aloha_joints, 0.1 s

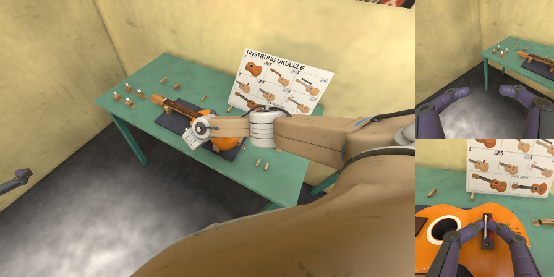R joints 50 9 -79 48 -37 -89 -119, 500 -335 82, 39 -76 -52, -87 -49 6, 3, tips 0 -8 147, 0 11 147. L joints 0 52 -2 127 -38 -37 162, 472 324 287, 85 -23 -47, -26 -96 0, 47, tips 0 32 130, 0 -31 131. Torso joints 678. Base. Head -28 54. Camera 79 -33 686, 51 -28 -81, -47 -88 0
[0.009, 0.907, -0.031, 2.209, -0.668, -0.650, 2.823, 0.37, 0.000, 0.032, 0.130, 0.000, -0.031, 0.131, 0.865, 0.160, -1.381, 0.831, -0.653, -1.550, -2.084, 0.02, 0.000, -0.008, 0.147, 0.000, 0.011, 0.147, 0.678, 0.000, 0.000, 0.000, -0.491, 0.945]

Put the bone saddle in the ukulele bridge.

[0.009, 0.907, -0.031, 2.209, -0.668, -0.650, 2.823, 0.38, 0.000, 0.033, 0.131, 0.000, -0.032, 0.131, 0.865, 0.160, -1.381, 0.831, -0.653, -1.550, -2.084, 0.13, 0.000, -0.016, 0.146, 0.000, 0.017, 0.146, 0.678, 0.000, 0.000, 0.000, -0.490, 0.945]
